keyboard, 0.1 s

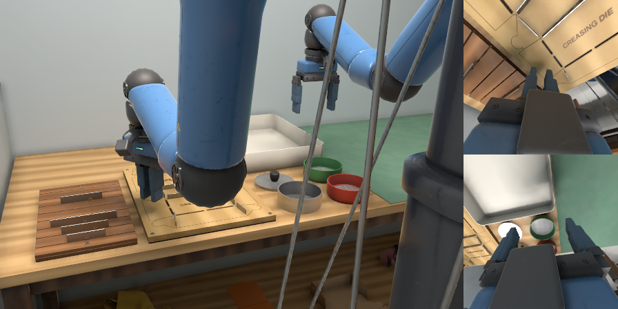R 223 294 1156, 0 100 0, 95 0 33, 94. L -164 404 842, 1 100 1, 87 -1 -49, 18. Base. Camera 446, 0 35 94, 100 -1 0

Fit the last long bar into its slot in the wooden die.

L> a23 s9 e7
